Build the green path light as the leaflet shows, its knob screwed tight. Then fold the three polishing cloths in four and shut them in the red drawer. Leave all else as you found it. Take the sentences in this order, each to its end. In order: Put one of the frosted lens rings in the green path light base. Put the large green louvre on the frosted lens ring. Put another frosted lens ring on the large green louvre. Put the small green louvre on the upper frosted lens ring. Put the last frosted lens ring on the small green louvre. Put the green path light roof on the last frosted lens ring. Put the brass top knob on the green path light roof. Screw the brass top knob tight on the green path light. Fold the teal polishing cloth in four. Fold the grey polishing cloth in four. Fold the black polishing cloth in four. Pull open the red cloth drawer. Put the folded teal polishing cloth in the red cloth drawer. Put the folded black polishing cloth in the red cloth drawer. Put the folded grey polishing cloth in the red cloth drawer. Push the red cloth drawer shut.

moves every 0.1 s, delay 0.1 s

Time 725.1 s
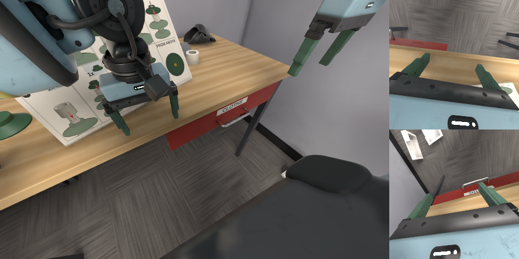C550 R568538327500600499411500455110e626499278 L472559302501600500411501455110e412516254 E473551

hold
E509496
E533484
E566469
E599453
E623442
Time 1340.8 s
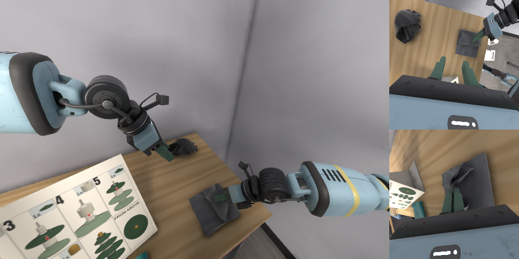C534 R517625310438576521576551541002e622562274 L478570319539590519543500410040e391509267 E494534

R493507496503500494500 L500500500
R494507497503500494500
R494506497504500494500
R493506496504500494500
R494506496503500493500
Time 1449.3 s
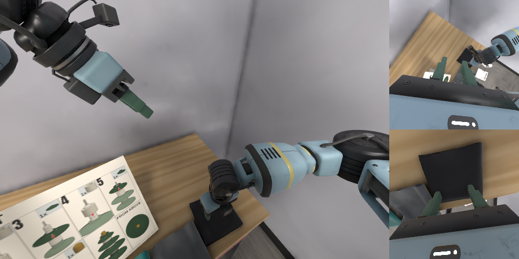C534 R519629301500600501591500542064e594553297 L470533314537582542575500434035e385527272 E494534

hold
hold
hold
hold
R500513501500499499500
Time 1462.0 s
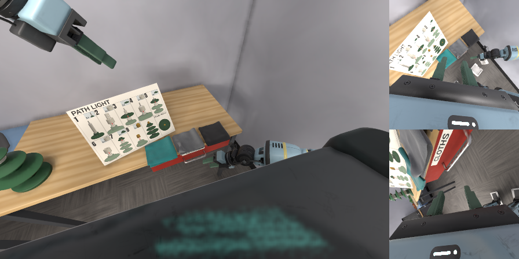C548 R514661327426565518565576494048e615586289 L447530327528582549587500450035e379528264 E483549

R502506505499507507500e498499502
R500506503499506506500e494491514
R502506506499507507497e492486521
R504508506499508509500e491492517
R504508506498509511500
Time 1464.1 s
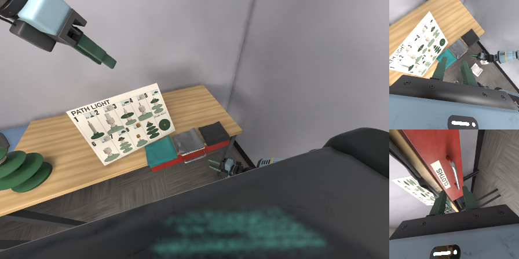C548 R517673336418528550513594468039e604594293 L447530327528582549587500450035e379528264 E483549

R476510512
R477510511
R477509511
R478509510500500499500
R483507509
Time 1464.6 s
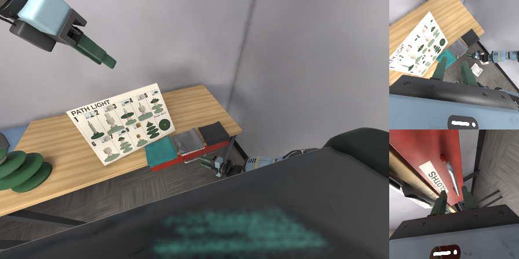C548 R504678342418528549513594468036e591600296 L447530327528582549587500450035e379528264 E483549

R488505507500500500497
R491504505
R492503505
R491503505
R491503506
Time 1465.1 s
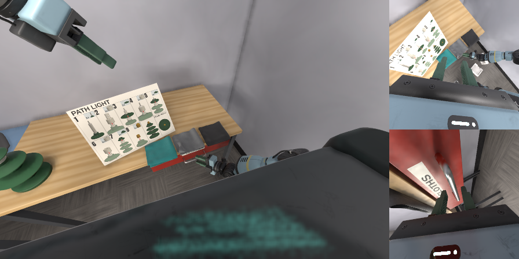C548 R499680346418528549513594468033e584602297 L447530327528582549587500450035e379528264 E483549

R490503505
R492503505
R495502503
hold
R500500501
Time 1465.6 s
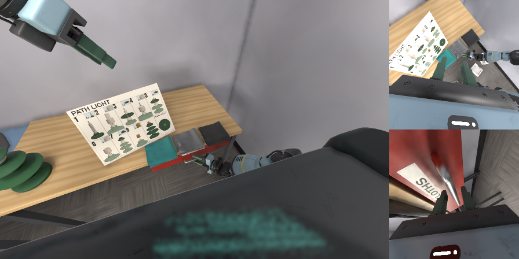C548 R495681348418528549513594468033e580603298 L447530327528582549587500450035e379528264 E483549

hold
hold
hold
R500500500500500500467
hold
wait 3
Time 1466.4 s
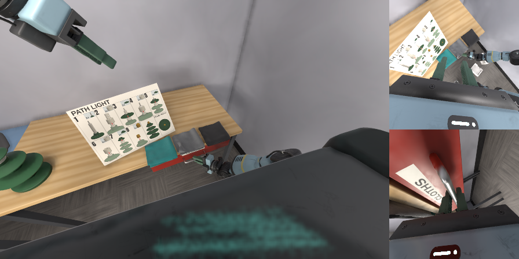C548 R495682347418528549513594468012e580603297 L447530327528582549587500450035e379528264 E483549

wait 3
R500498499
R501498496
R503498493
R504498490
R505498488
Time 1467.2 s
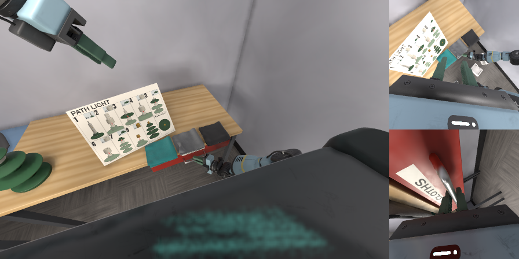C548 R496682346418528550513594468012e581603296 L447530327528582549587500450035e380528263 E483549

R505498487
R506499484
R508499480
R510499477501499500500
R510499476
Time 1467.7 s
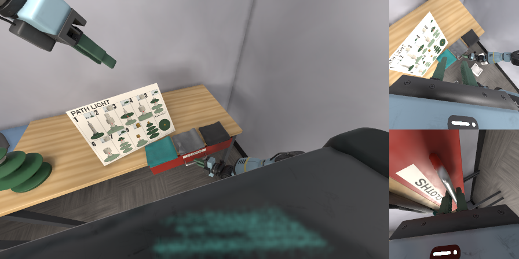C548 R498682341418528550513594468012e586604294 L447530327528582549587500450035e379528264 E483549

R510499476
R511500475
R511500475
R511500475
R511500476
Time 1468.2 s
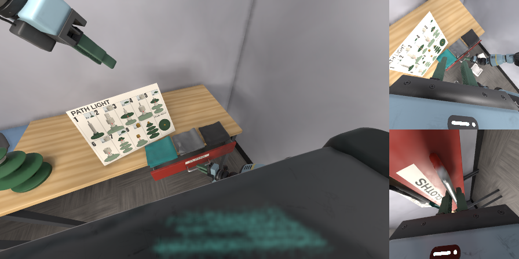C548 R502682332418527550512594469012e592604290 L447530327528582549587500450035e379528264 E483549

R511500476
R511500475
R512501475
R512501475
R512501475500499499500
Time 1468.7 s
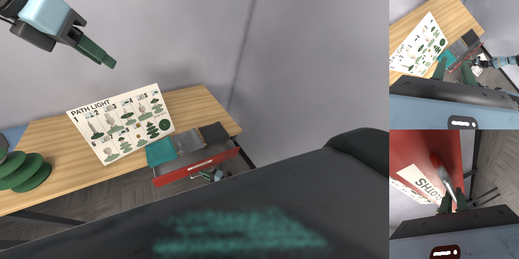C548 R506682322418527550512594469012e597604286 L447530327528582549587500450035e379528264 E483549

R512501475
R512501475
R512501475
R512502475
R511502479
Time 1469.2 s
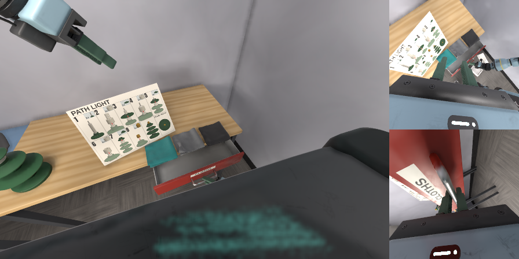C548 R510682313418527550512594469012e601604282 L447530327528582549587500450035e380528264 E483549

hold
R506502491
hold
hold
R506502492
R507502490
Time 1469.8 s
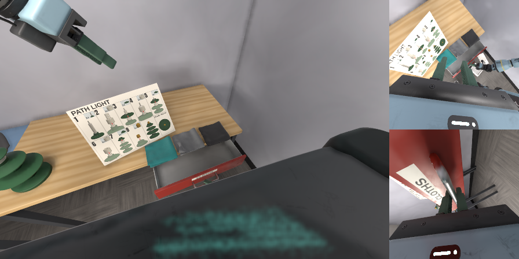C548 R511682310418527550512594469012e602604281 L447530327528582549587500450035e380528264 E483549

R507502488
R508502487
R508502486
R508502487
R508502487
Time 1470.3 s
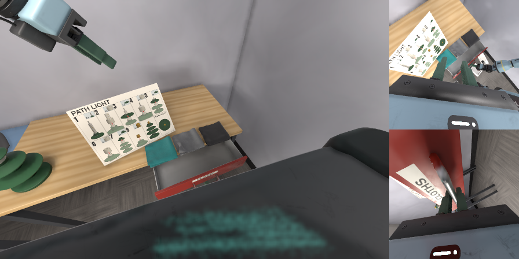C548 R512682307418527550512594469012e603604280 L447530327528582549587500450035e380528264 E483549

R508502487
R508501487
R508501487
R508501487
R508501487
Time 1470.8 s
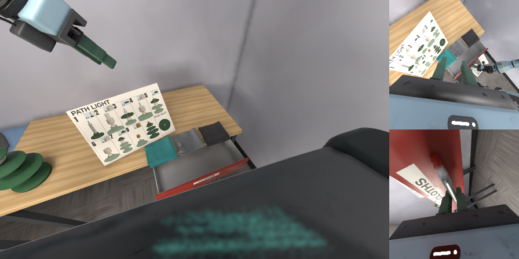C548 R513682304418527550512594469012e604604278 L447530327528582549587500450035e380528264 E483549

R508501487
R508501487
R508501487
R508501488
R508501488
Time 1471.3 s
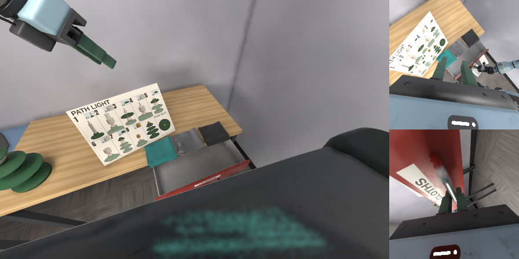C548 R514682301418527550512594469012e605604277 L447530327528582549587500450035e380528264 E483549

R508501487
R508501487
R508501487
R508501487
R509501487
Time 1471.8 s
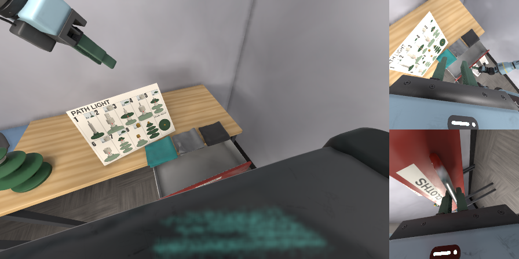C548 R516682299418527550512594469012e606604276 L447530327528582549587500450035e380528264 E483549

R509501487
R508501487
R508501488
R508501488
R509501487
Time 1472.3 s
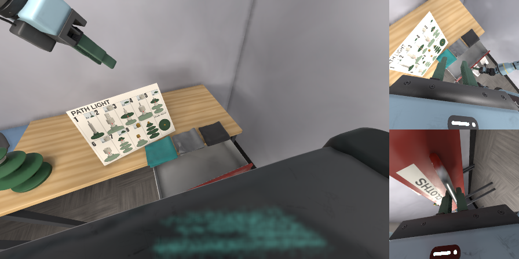C548 R517682296418527550512594469012e607604275 L447530327528582549587500450035e380528264 E483549

R509501487
R509501487
R509501488
R509501487
R509501488
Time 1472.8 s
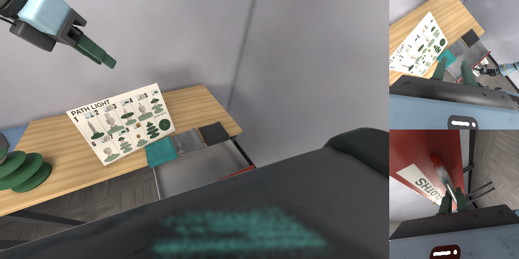C548 R518682293418527550512594469012e608604274 L447530327528582549587500450035e380528264 E483549

R509501488
R509501488
R509501487
R509501487
R509501487
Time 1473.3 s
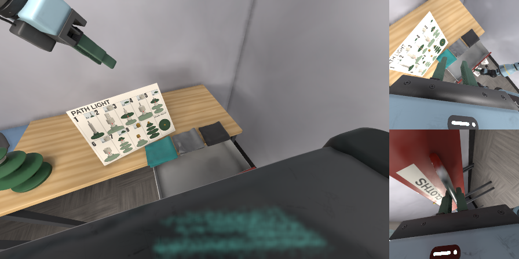C548 R519682290418527550512594469012e609604272 L447530327528582549587500450035e380528264 E483549

R509501487
R509501487
R509501487
R509501488
R509501488
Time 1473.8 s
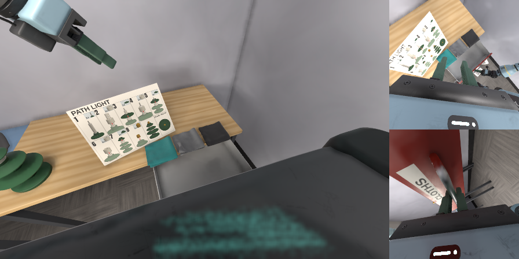C548 R520682287418527550512594469012e609604271 L447530327528582549587500450035e380528264 E483549

R510501487
R510501487
R510501487
R510501487
R510501487
